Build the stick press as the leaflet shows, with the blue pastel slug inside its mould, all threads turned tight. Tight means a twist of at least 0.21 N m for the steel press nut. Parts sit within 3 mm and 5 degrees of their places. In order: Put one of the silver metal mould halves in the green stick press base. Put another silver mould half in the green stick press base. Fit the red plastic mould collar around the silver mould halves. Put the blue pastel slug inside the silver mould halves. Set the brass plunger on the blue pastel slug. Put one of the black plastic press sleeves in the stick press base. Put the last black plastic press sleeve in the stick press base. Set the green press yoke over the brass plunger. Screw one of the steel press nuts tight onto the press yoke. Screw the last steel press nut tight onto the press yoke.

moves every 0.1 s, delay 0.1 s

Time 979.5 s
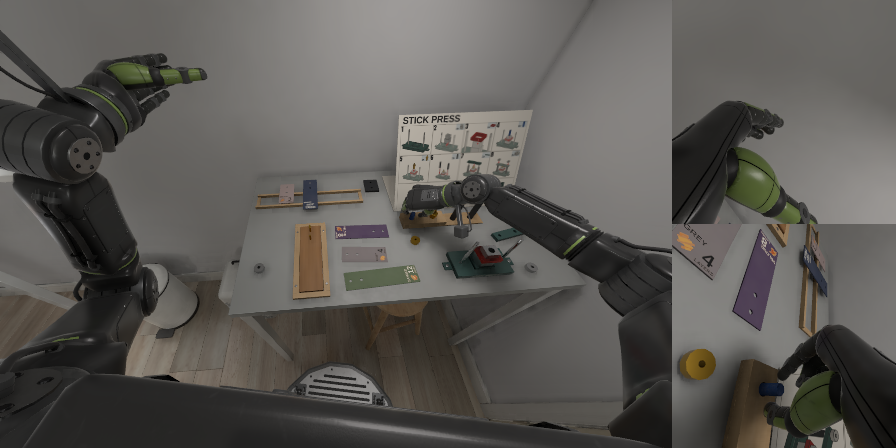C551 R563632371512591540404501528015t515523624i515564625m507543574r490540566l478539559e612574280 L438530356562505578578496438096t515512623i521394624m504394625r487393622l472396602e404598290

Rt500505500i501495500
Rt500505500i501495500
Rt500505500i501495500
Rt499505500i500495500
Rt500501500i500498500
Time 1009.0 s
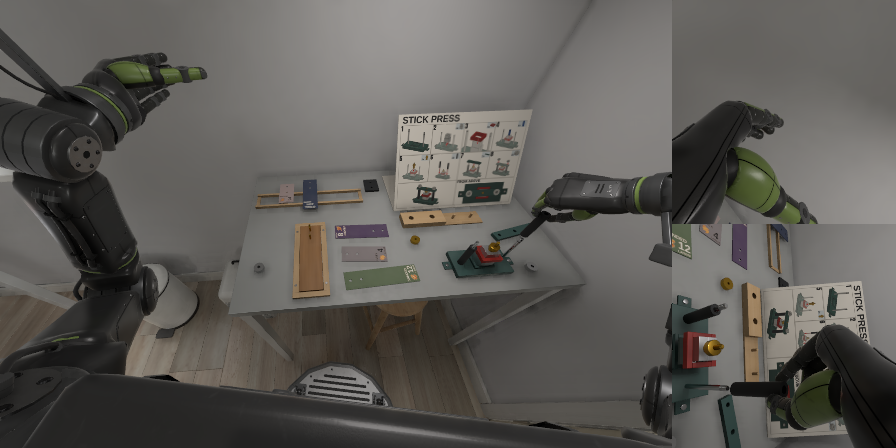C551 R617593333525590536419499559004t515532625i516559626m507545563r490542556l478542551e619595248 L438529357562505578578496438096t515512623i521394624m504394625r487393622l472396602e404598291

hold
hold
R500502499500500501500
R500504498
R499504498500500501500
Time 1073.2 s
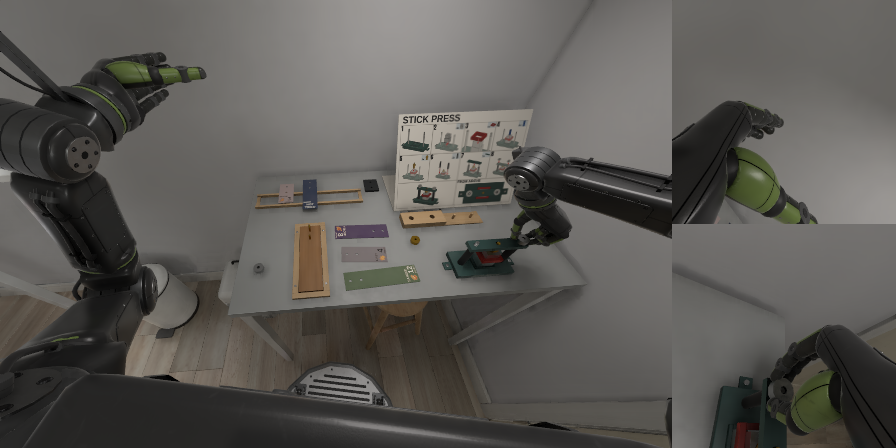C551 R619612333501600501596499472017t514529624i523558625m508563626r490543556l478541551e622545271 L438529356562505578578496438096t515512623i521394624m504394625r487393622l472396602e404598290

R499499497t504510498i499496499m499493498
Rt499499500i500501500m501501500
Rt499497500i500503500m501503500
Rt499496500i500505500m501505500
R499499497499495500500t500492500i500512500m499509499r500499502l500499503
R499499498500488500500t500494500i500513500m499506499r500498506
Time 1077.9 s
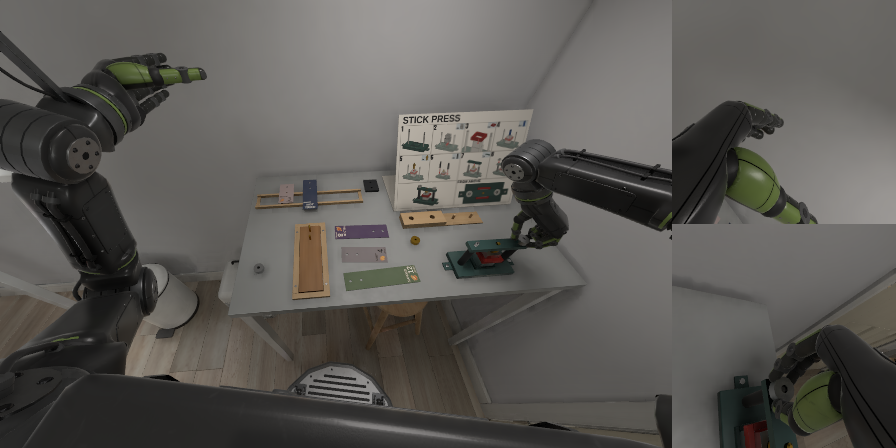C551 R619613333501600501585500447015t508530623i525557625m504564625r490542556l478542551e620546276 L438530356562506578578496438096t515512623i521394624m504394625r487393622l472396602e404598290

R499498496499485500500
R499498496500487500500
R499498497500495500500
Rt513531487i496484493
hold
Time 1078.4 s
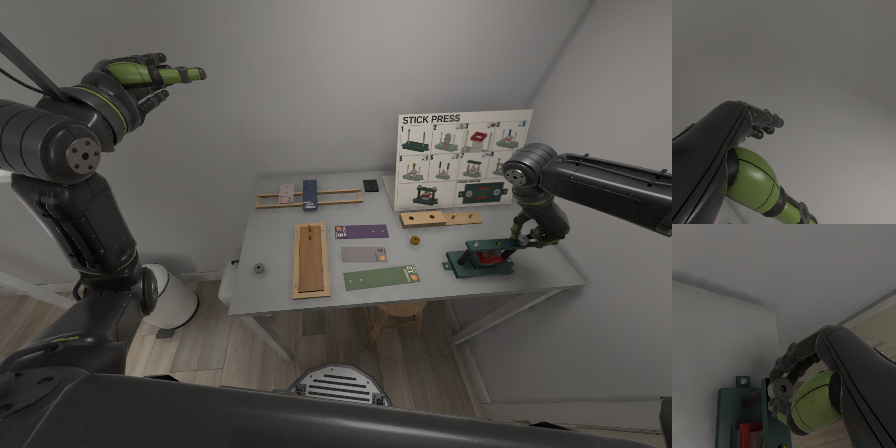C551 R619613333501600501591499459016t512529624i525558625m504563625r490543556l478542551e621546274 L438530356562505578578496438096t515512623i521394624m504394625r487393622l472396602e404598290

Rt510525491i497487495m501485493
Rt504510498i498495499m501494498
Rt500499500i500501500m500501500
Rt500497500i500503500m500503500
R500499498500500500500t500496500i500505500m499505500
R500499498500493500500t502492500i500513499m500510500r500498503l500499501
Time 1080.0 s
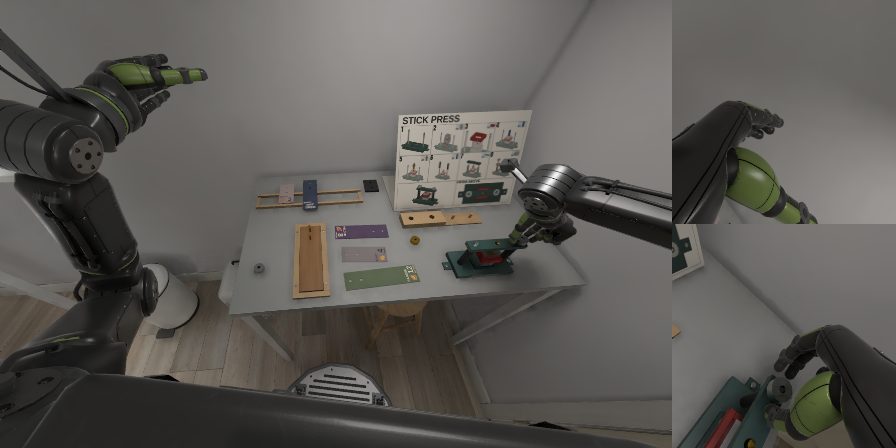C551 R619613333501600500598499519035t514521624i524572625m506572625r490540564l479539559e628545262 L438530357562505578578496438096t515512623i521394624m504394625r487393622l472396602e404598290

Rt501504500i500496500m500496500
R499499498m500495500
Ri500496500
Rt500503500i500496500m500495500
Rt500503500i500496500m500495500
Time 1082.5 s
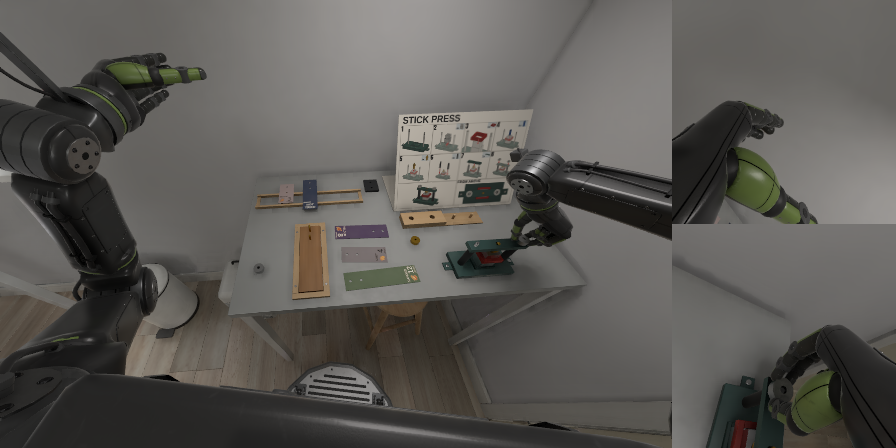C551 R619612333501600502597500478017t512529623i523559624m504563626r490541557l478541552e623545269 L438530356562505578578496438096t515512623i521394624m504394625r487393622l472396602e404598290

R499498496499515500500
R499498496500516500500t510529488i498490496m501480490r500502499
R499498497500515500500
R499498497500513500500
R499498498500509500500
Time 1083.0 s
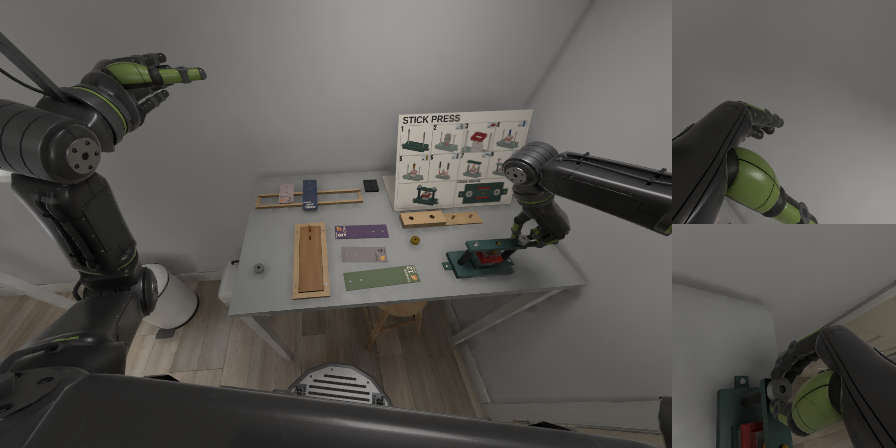C551 R619613333501600501588500453017t511529623i524559624m507563626r490543556l478542551e621546274 L438530356562505578578496438096t515512623i521394624m504394625r487393622l472396602e404598290

R499498498500497500500e500495499
R499498498500485500500t513530488i497489496
R499498498500486500500
hold
Rt510530488i497487495
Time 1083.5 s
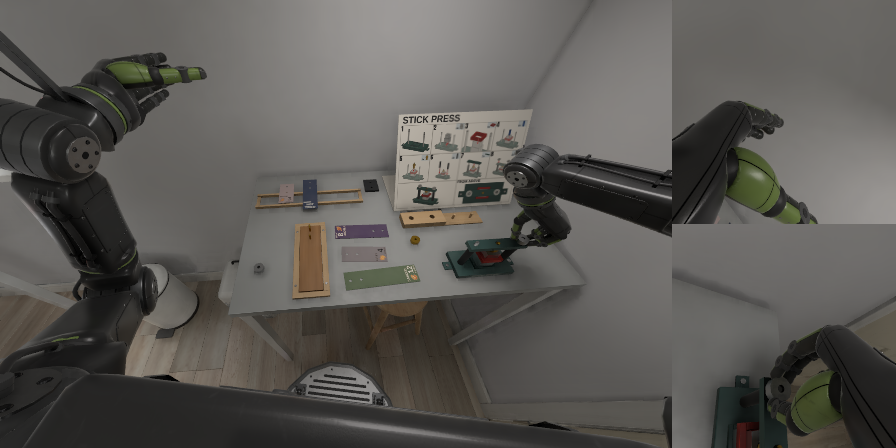C551 R619612333501600501593499463018t514529624i525560625m507563625r490543556l478542551e622545273 L438529356562505578578496438096t515512623i521394624m504394625r487393622l472396602e404598291

hold
Rt508524492i497489496m498484492
Rt503510498i498496499m499494498
Rt500499500i500501500m500501500
Rt500497500i500503500m501503500
R499497499t501496500i500505500m501505500
R499487499t502486500i500516500m500516499r500499502l500500502
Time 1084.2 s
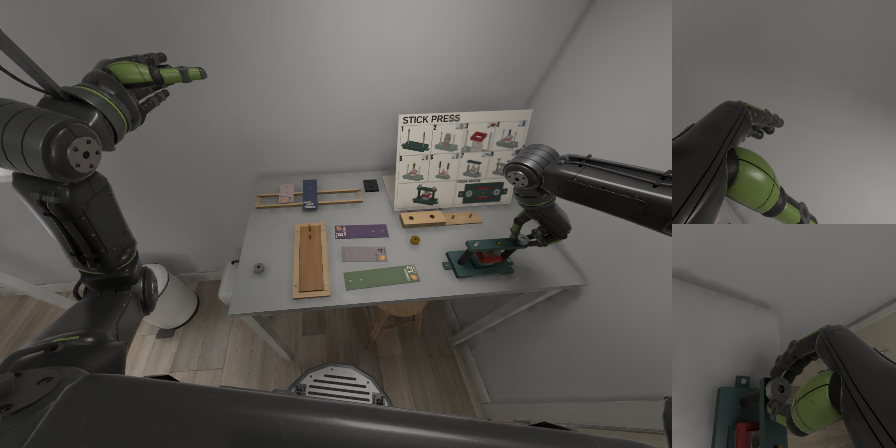C551 R619612333501600501593499463022t513527624i525562625m507565626r490543556l478542551e622545273 L438530356562505578578496438096t515512623i521394624m504394625r487393622l472396602e404598290

R498476499t502483500i499524500m499521499r500498506l501498505
R484477498500496501500t501487500i499517500m499515499r500498504l501497505
R466485497500492501500m499505500r500499507l501498505
R454495497500487500500r500499505l500500503e491493512
R447502498500482499500r500499505l500500502e486487517
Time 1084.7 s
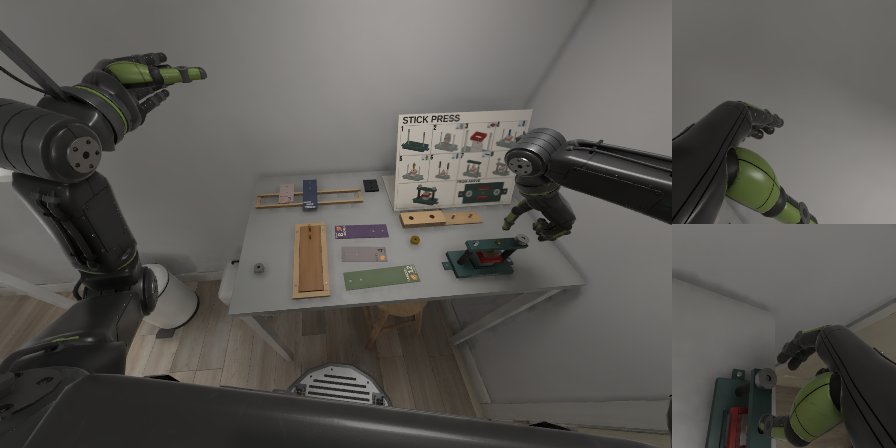C551 R611604333500600501595500468059t515510624i524584625m506585625r490541561l479539556e621542273 L438529356562505578578496438096t515512623i521394624m504394625r487393622l472396602e404598291

R445505498500478500500r500500502l500500502e484489519
R446506497500476500500r500500501e484495519
R446507496500473500500e484500519
R446507497500470501500e482500519
R447506497500468501500e482500518
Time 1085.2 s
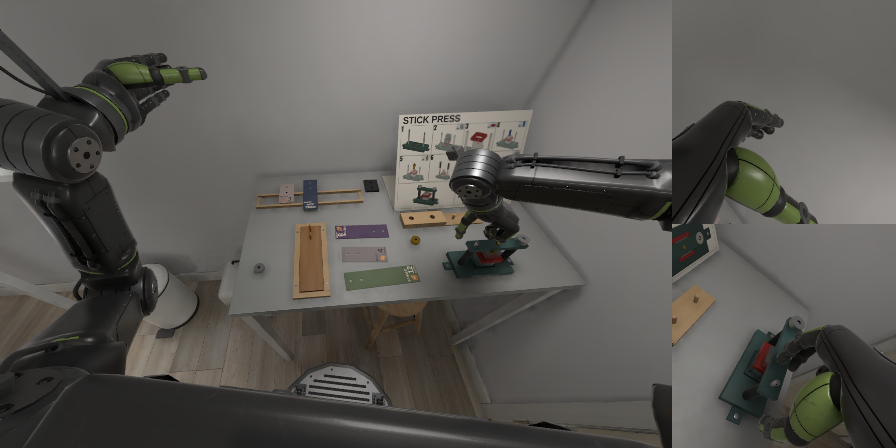C551 R582607332501600502599499511059t515510624i524584625m506583625r490540566l479539559e613538283 L438530356562505578578496438096t515512623i521394624m504394625r487393622l472396602e404598290

R448506497500466500500e482499517
R450506497500466500500e481498516
R452506497500466501500
R453506497500466501500
R454506497500467501500
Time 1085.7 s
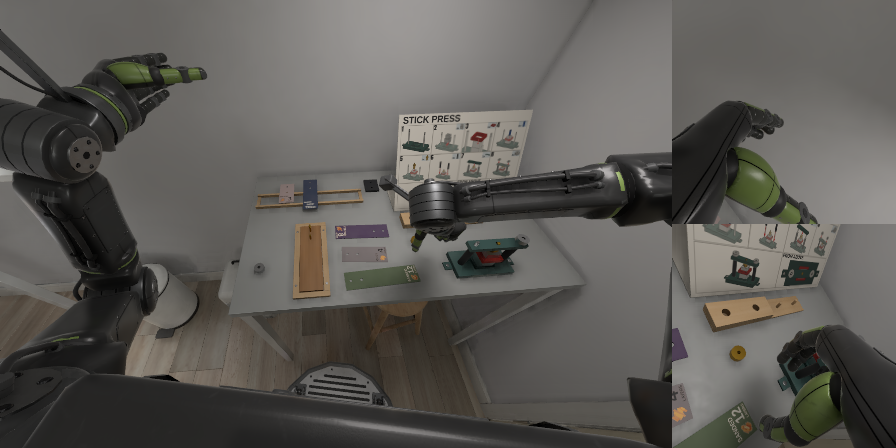C551 R553611332501600501573499568059t515510624i524584625m506583625r490540566l479540559e603537292 L438530356562505578578496438096t515512623i521394624m504394625r487393622l472396602e405598290

R455505498500467501500
R455505498501466501500
R455506498501466500500
R456506497500466500500
R455505498500466501500e486501508
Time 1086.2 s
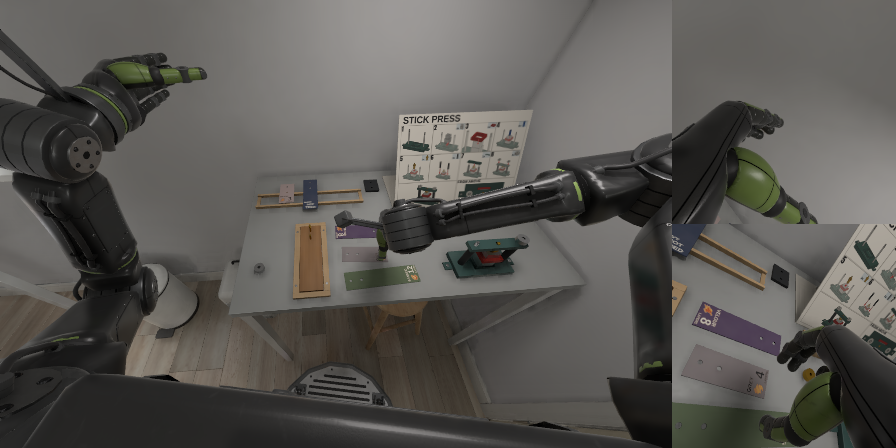C551 R527615331501600501517499599059t515510624i524584625m506583625r490540566l479540559e595540299 L438530356562505578578496438096t515512623i521394624m504394625r487393622l472396602e405598290

R455505498500467501500e482499509
R454505498500467501500e481501509
R452505498501466501500e477501510
R451506498501467501500e473500510
R449506498500467501500e468498510
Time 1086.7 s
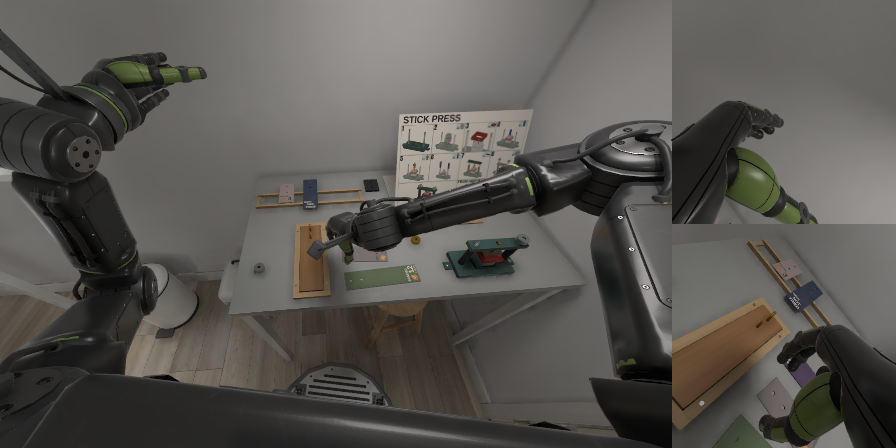C551 R501618330501600501453499588059t515510624i524584625m506583625r490540566l479540559e584540304 L438530356562505578578496438096t515512623i521394624m504394625r487393622l472396602e405598290

R448507498500468501500e460499510
R447505499500470501500e457502509
R447505499500473501500e460513507
R447505499501475501500e461524505
R447506499501478501500e462536503
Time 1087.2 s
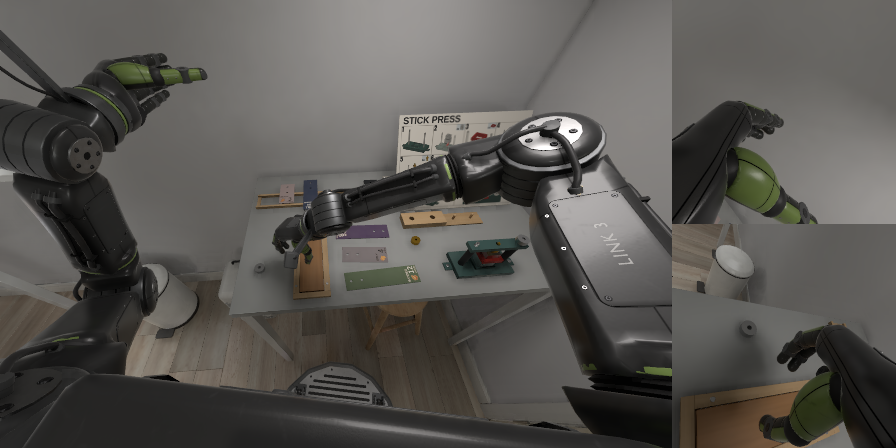C551 R472623329501600502412500547059t515510624i524584625m506583625r490540566l479540559e562542309 L438530356562505578578496438096t515512623i521394624m504394625r487393622l472396602e405598290

R449507499500482501500e461547499
R459511498500488501500e467547495
R473514498500493501500e477542492
R487509499501497501500
R497503500501499501500
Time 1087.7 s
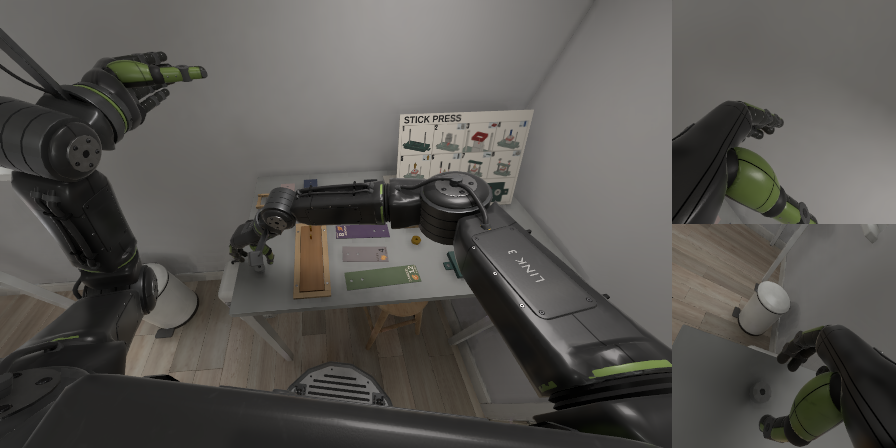C551 R448628328500600501402500519059t515510624i524584625m506583625r490540566l479540559e544563308 L439530356562505578578496438096t515512623i521394624m504394625r487393622l472396602e405597291

hold
R502499499
R502500499500501500500t500506500i500495500m500495500
R502507499500506500500i500494500e501509498
R502515499500512500500m500495500e501518496
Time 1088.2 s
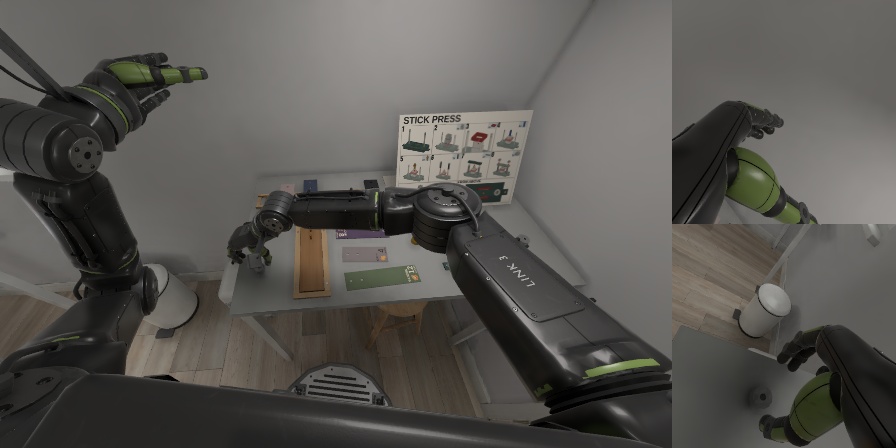C551 R446630329500600502402499519057t515511624i524583625m506583625r490540566l479540559e543565307 L439530356562505578578496438096t515512623i521394624m504394625r487393622l472396602e405598290

R503518499499514500500t500504500i500495500m500495500e500521495
R503515499499513500500t500504500i500495500m500495500e500521494
R502511499500508500500m500495500e500519494
R501508499t500503500i500496500m500495500e498512496
R501504499t500503500i500496500m500495500e499508497
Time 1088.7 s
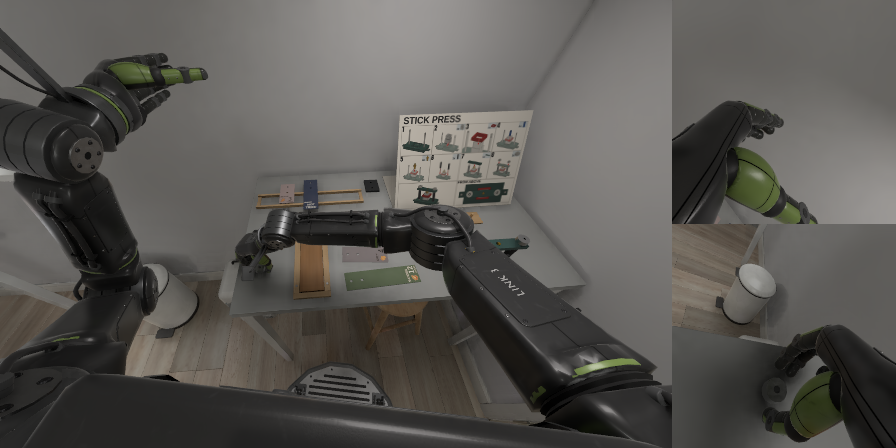C551 R447638329500600501408500538041t515518624i524574625m506574625r490540566l479540559e544576305 L439530356562505578578496438096t515512623i521394624m504394625r487393622l472396602e405598290

Rt500504500i500496500m500495500e498503499
Ri500496500m500495500
Rt500504500i500496500m500495500
Rt500503500i500496500m500495500
Rt500504500i500496500m500495500
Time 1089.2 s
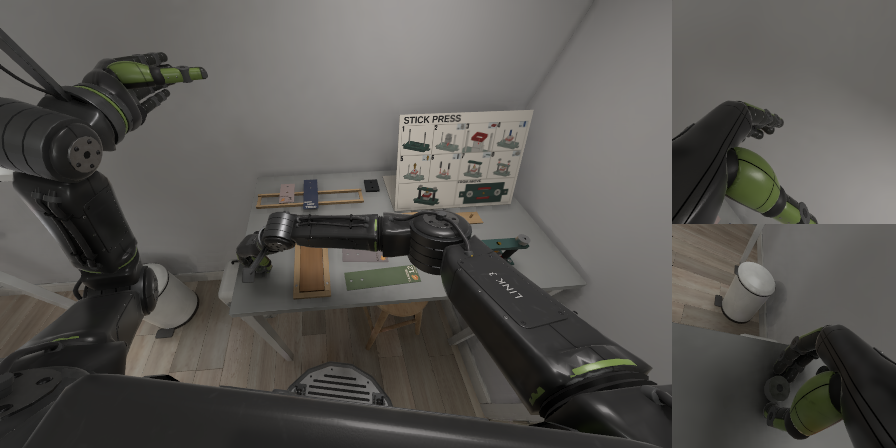C551 R447639329500600501408500539030t515522624i524569625m506566625r490540566l479540559e544577304 L439530356562505578578496438096t515512623i521394624m504394625r487393622l472396602e405598291

Rt500504500i500496500m500495500
Rt500504500i500496500m500495500
Rt500501500i500496500m500500499
Ri500501500m500499499
Rt500506499i499499500m500497499
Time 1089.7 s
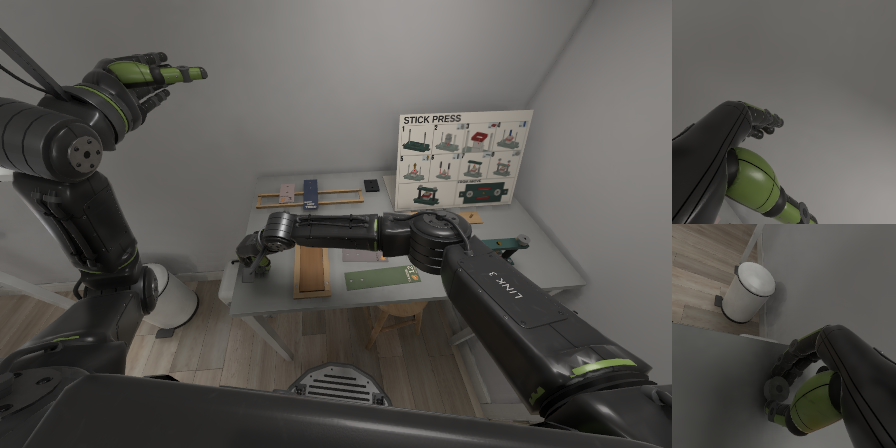C551 R447639329500600501408500539022t515526624i524563625m506561626r490540566l479540559e544577304 L439530356562505578578496438096t515512623i521394624m504394625r487393622l472396602e405598291

Rt501511498i499497499m500494499r500500497l500500498
R502499499i499496499l501500497
R503499498t501511498i499494499m500494498r500500497
Rm500493497r500500497l501501498
Rt501511497i499494498r500500497l500500498
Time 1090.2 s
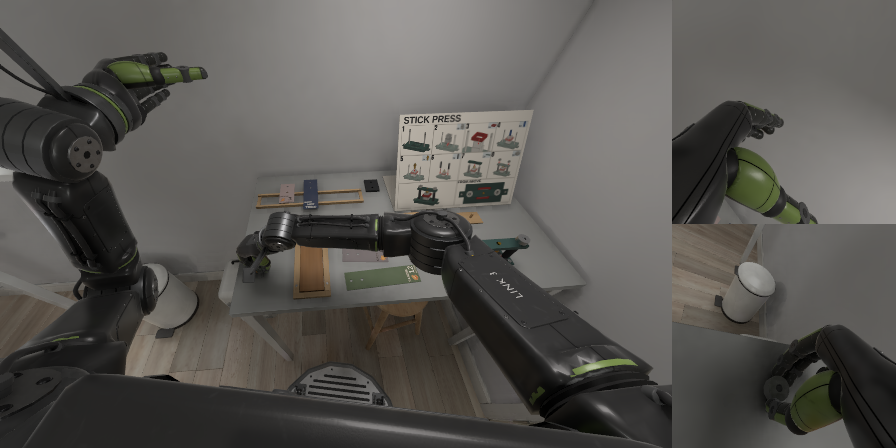C551 R448639329500600501408500539020t515527624i524564625m506561626r490540563l479540557e544577304 L439530356562505578578496438096t515512623i521394624m504394625r487393622l472396602e405598291

Rl500500498
Rt501512497r500500497l500500498
R502496499t501513497l500501498
R503488499r500501497l500501498e502503499
R508478500l500501498e509500501
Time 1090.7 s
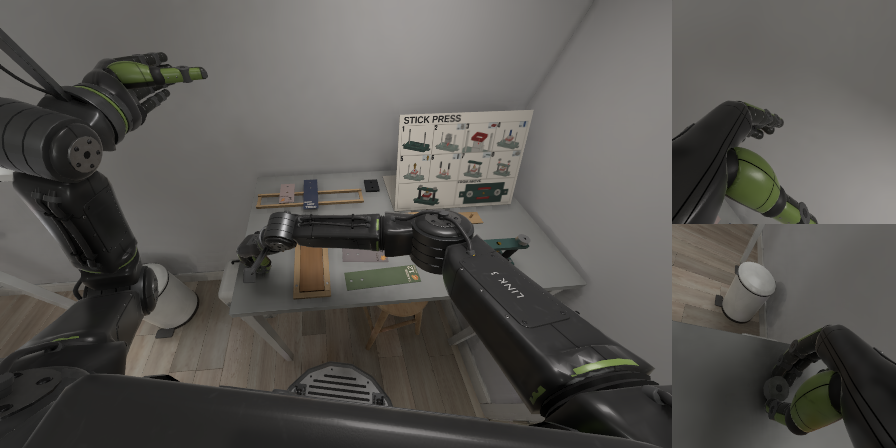C551 R448638329500600501408500539019t515527624i523563625m507560625r490540559l479540553e545577305 L439530356562505578578496438096t515512623i521394624m504394625r487393622l472396602e405598291

R521470500500497500500i499494498m499493497l500501498e521492505
R534467500500493500500t501514496r499501499e533486507
R544471500500489500500t501515496i499493498m499492497e542486505
R549477500500486500500r499501499e545487502
R551483499500483500500r500501499
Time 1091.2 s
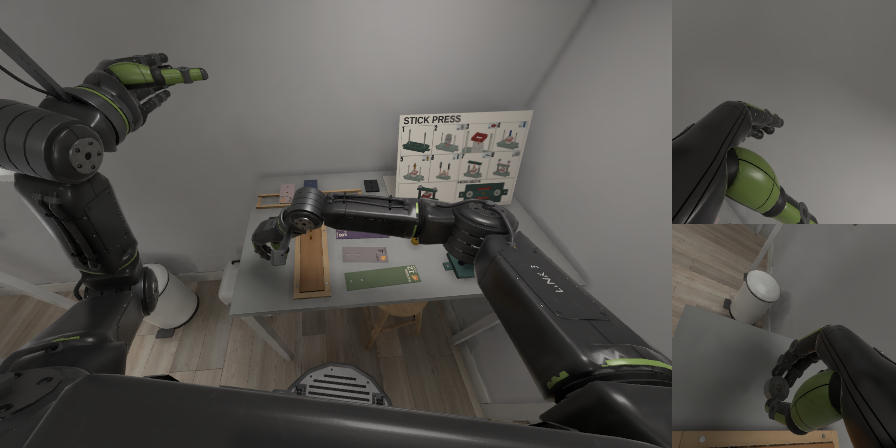C551 R464624329500600501404500527019t515528624i523563625m506560625r490542557l478542551e560573306 L439530356562505578578496438096t515512623i521394624m504394625r487393622l472396602e405598290

R553486499499480500500
R553488500499478499500
R554490500500476499500
R554491500499475500500
R554492500499474500500
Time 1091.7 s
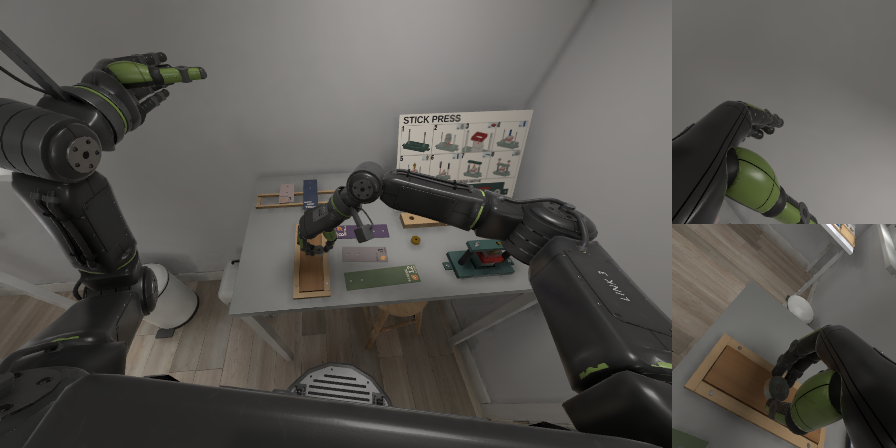C551 R493618329501600501401501488019t515528624i523563625m506560625r490542556l478542551e582570303 L438530356562505578578496438096t515512623i521394624m504394625r487393622l472396602e405598290

R554492500499472500500e520495492
R555492500499472500500e517493493
R554492500500472500500e514494494
R554492500500471499500e511492496
R554492500499472499500e510487497
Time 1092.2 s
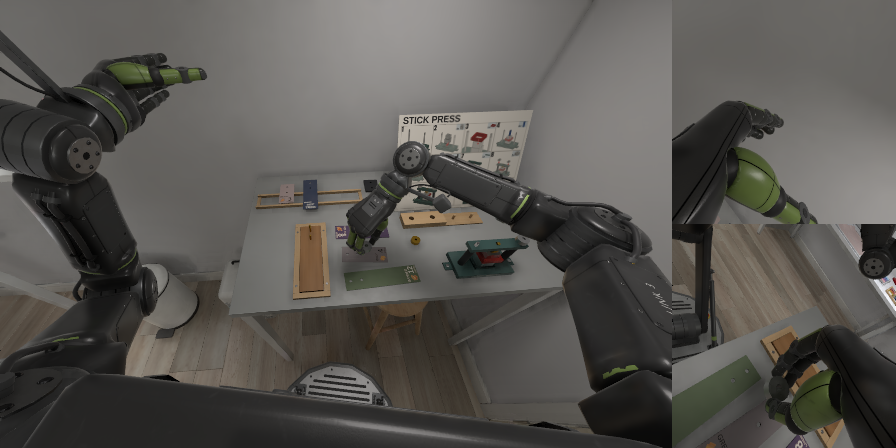C551 R522614329500600501420501441019t515528624i523563625m506560625r490542556l478542551e594568297 L438530356562505578578496438096t515512623i521394624m504394625r487393622l472396602e404598290

R554492500499473499500e510485497
R554492500499473499500t500514496m500493497r500501500
R554492499499474499500e509489496
R555491500500476499500e512478495
R555492500500477499500e512470495
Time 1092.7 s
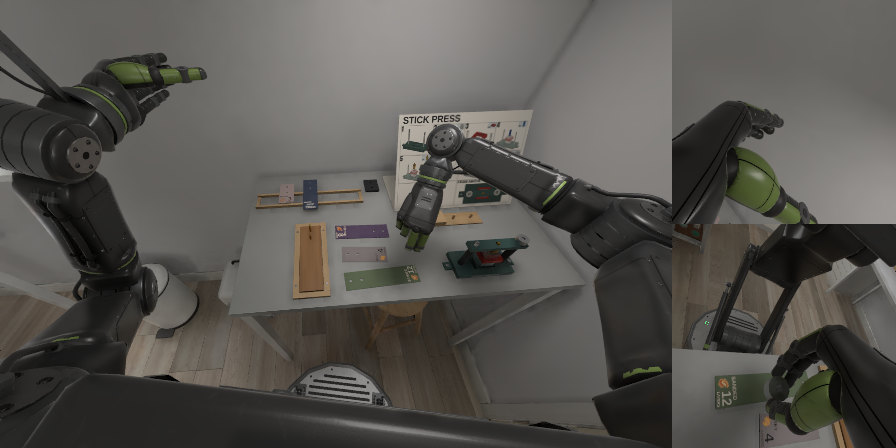C551 R551610329501600501458501409019t515528624i523563625m506560625r490543556l478542551e601562294 L438530356562505578578496438096t515512623i521394624m504394625r487393622l472396602e404598290

R554491500500479500500e512468494
R554491500500482500500e511468491
R554493500500484499500e510472490
R550496500500487499500e508483492
R539502500500492499500
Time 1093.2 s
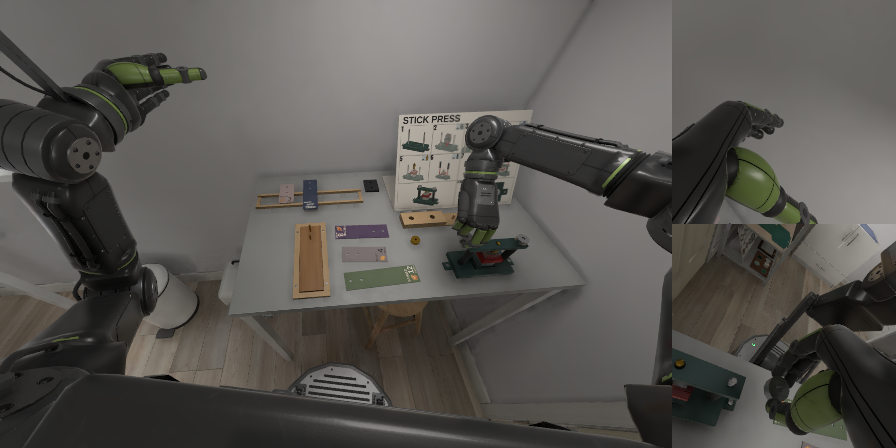C551 R581606330501600502492502400019t515528624i523563625m506560625r490543556l478542551e608545289 L438530356562505578578496438096t515512623i521394624m504394625r487393622l472396602e404598290

R525507500500496499500
R511505499
hold
hold
hold
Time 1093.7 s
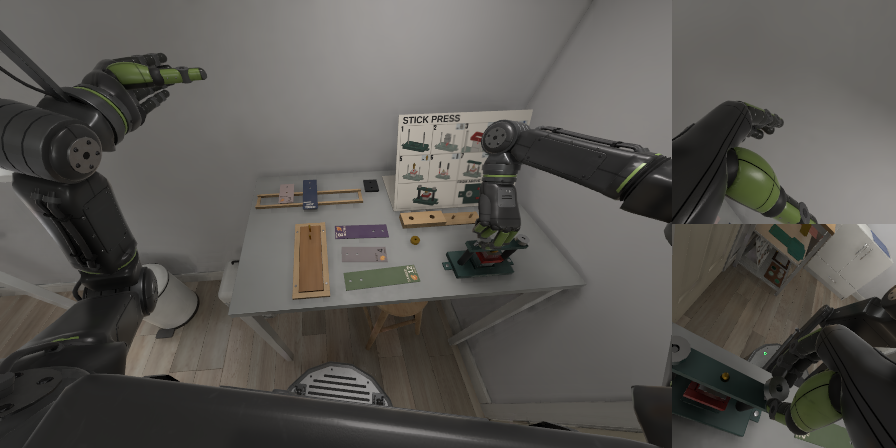C551 R590608330502600501498501400019t515528624i523563625m506560625r490543556l478542551e611545286 L438530356562505578578496438096t515512623i521394624m504394625r487393622l472396602e404598290

hold
R500499500
R499499500
hold
hold
hold
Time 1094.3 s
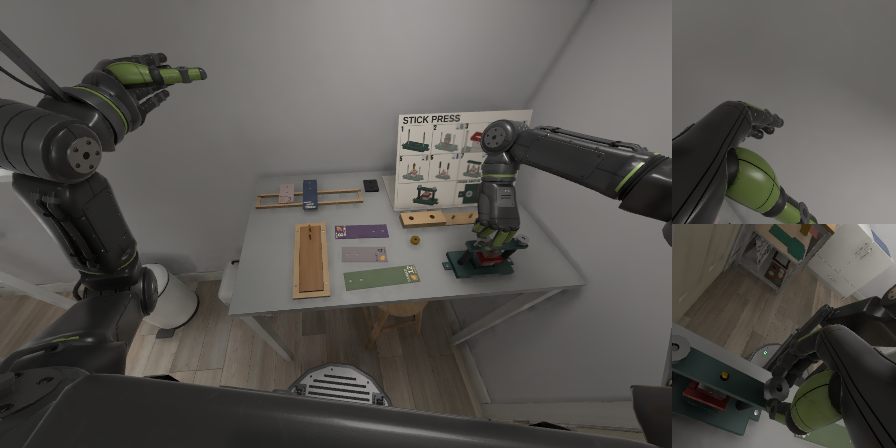C551 R590608330502600501498501400019t515528624i523563625m506560625r490543556l478542551e611545287 L438530356562505578578496438096t515512623i521394624m504394625r487393622l472396602e404598290

R498500499
R497502500500500501500
R497503500
R499504500
R500504499
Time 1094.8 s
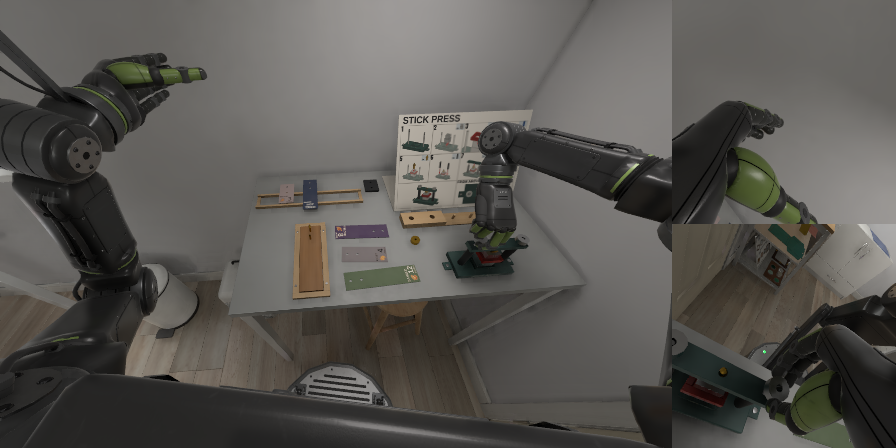C551 R589609330501600501498501400019t515528624i523563625m506560625r490543556l478542551e610546287 L438530356562505578578496438096t515512623i521394624m504394625r487393622l472396602e404598290

R500503498
hold
hold
hold
R500500499
R500501499499500500500
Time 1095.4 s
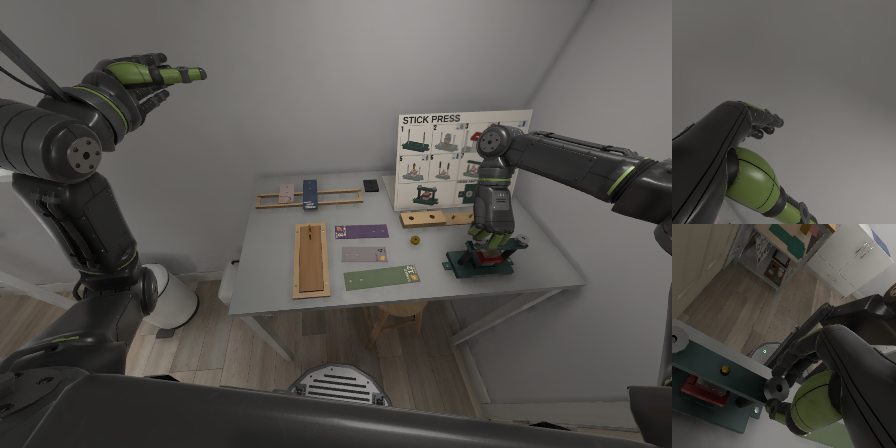C551 R589611330501600501498501400019t515528624i523563625m506560625r490543556l478542551e610546287 L438530356562505578578496438096t515512623i521394624m504394625r487393622l472396602e404598290

R500502499499500501500
R500501499
R500500499
hold
hold
R500500499500511499500t501519495i499491498m500491497
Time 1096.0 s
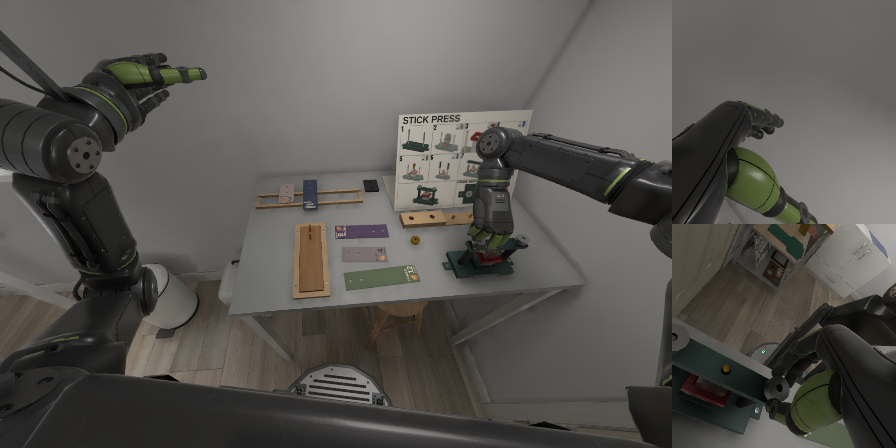C551 R589612330500600500498500400019t515528624i523563625m506560625r490543556l478542551e610547288 L438530356562505578578496438096t515512623i521394624m504394625r487393622l472396602e404598290

R500500499501524499500t501520494
R500500499501537499500i499491497m500491496e510502490
R500500499501547500500m500490496
R500500499500552500500e520502476
R501500499500553500500
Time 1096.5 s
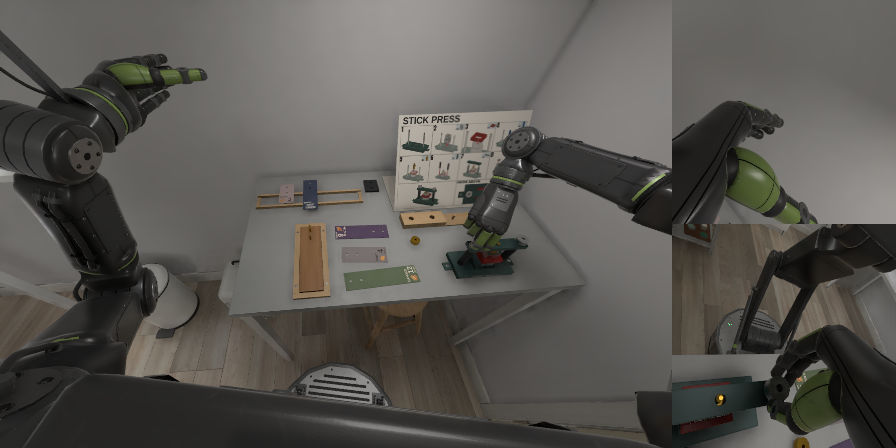C551 R589612330502600501440502420018t513528624i524562625m506560626r490543556l478542551e615549283 L438530356562505578578496438096t515512623i521394624m504394625r487393622l472396602e404598290

R501500499501553500500
R501500499501553500500e525500458
R501500499501553501500t504520494
R501500498500553501500
R501500498500552500500e515497458
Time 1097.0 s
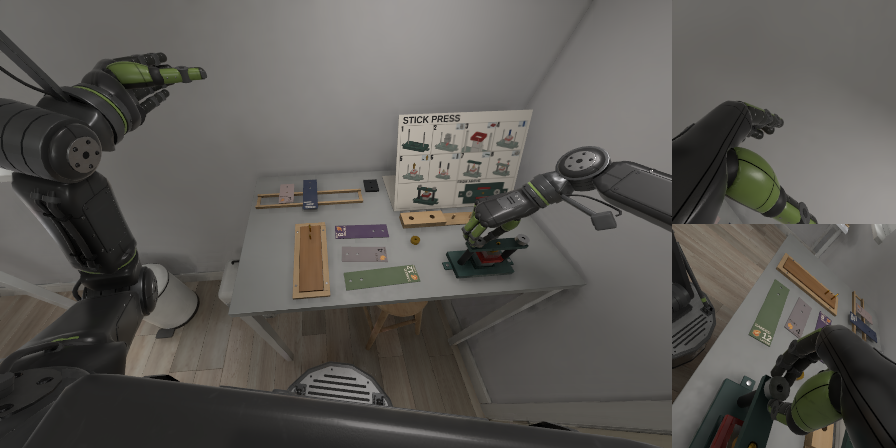C551 R589612331502600500400502509018t513528624i524562625m506560626r490543556l478542551e627549263 L438530356562505578578496438096t515512623i521394624m504394625r487393622l472396602e404598290

R500501498500549500500
R500501497501543500500t505520494m499489495
R500501497500538500500
R499501498500535500500
R499501497500534499500
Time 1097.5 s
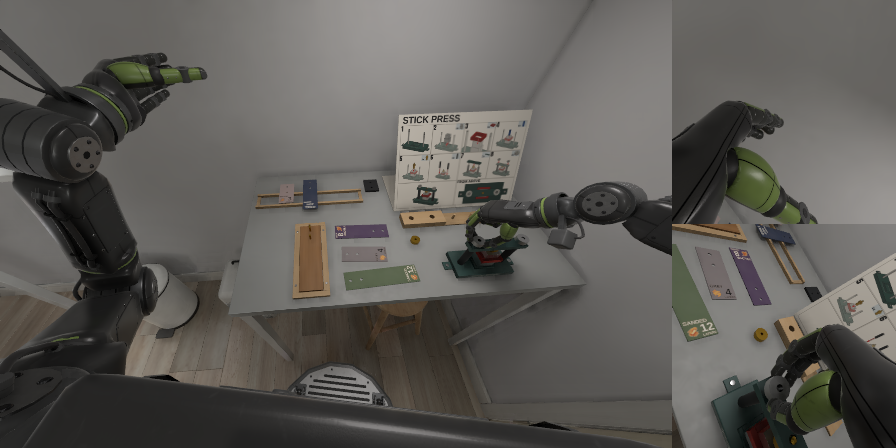C551 R590612331501600500439500580018t514528624i524563625m506560626r490543556l478542551e633548245 L438530357562505578578496438096t515512623i521394624m504394625r487393622l472396602e404598291

R499500497500534499500
R499501498500534500500
R498501498500535500500
R498500498500538499500t505520494m500490496
R498500498500541499500
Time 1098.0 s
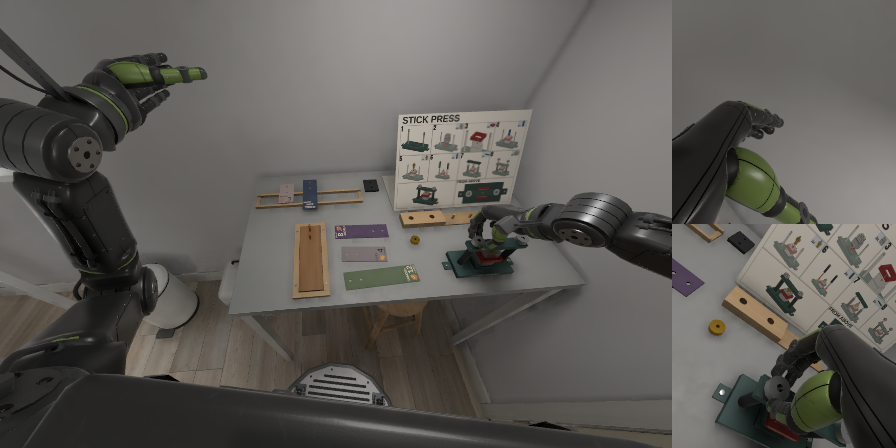C551 R590612331500600500501500600018t514529624i524563625m506560626r490543556l478542551e633548244 L438529357562505578578496438096t515512623i521394624m504394625r487393622l472396602e404598291

R498501498500546499500e491494536
R498501499500551499500
R498500499499553499500
R498500499499553499500e475498552
R498500500500553499500
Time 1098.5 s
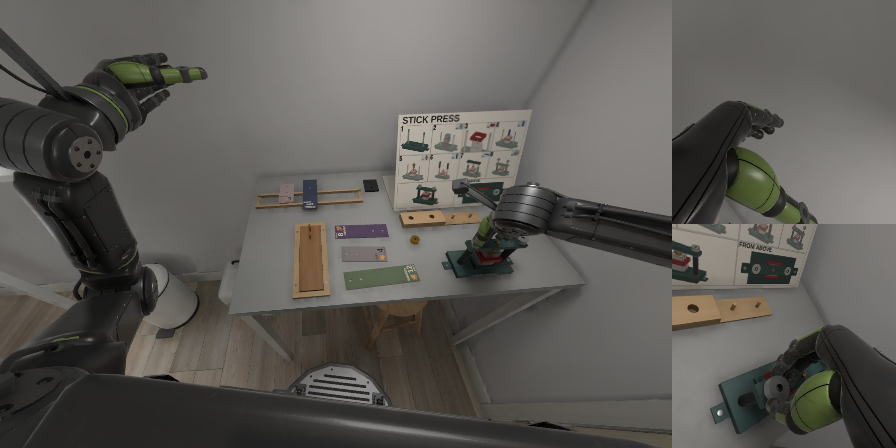C551 R590612331500600501580500560018t514528624i524563625m506560626r490543556l478542551e627547263 L438529357562505578578496438096t515512623i521394624m504394625r487393622l472396602e404598291

R499500500500553499500
R499501500499553500500e473495536
R499501500499551500500t506520494e473481531
R499500500499541499500e477480523
R499500500500530499500e483484515
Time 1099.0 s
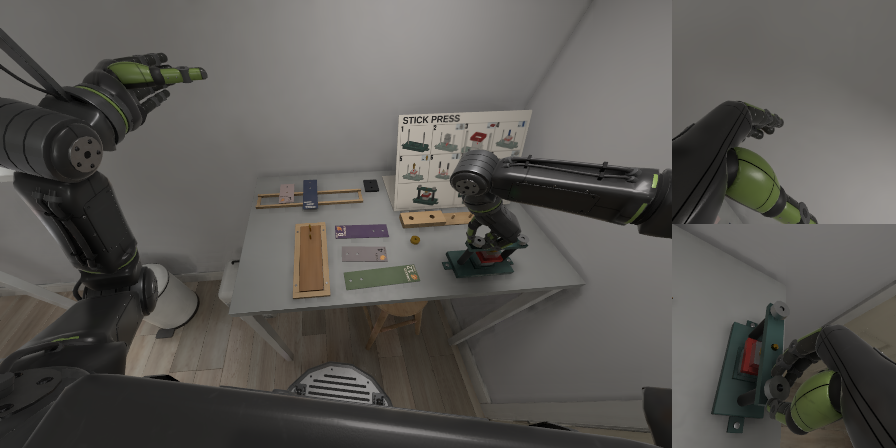C551 R590612331500600501595500467018t515528624i524563625m506560626r490543556l478542551e614544283 L438530357562505578578496438096t515512623i521394624m504394625r487393622l472396602e404598291

R500500500500516500500
R500500501500505500500
hold
hold
Rt503515496i498492498m500492497
R500500501500497500500t501505499i499497499m500497499
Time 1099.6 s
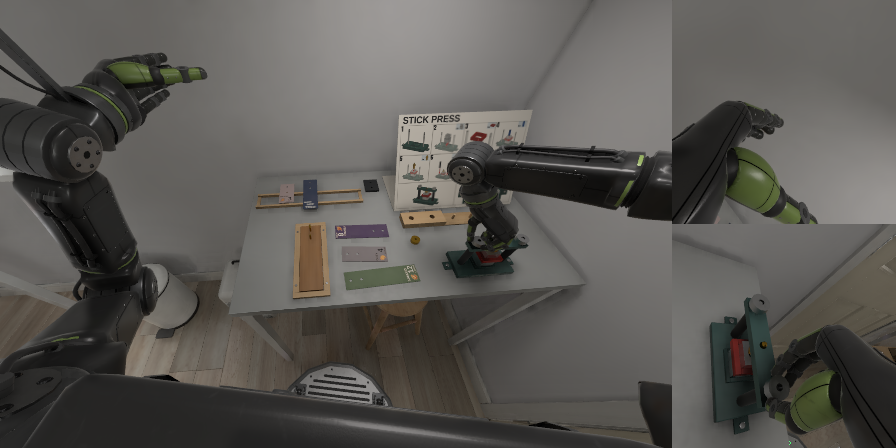C551 R589612331501600501586500448018t515529624i524563625m506560626r490543556l478542551e610540287 L438530357562505578578496438096t515512623i521394624m504394625r487393622l472396602e404598291

R500499501500488500500t500499500i500501500m500501500
R501499501501477500500t500497500i501503500m500503500
R501499501501463500500t500495500i501505500m500505500e511492487
R501499500500452500500t500492500i500508500m500512499r500498503l501498502
R500498500500448500500t500495500i499505500m500511499r500497504l500498505
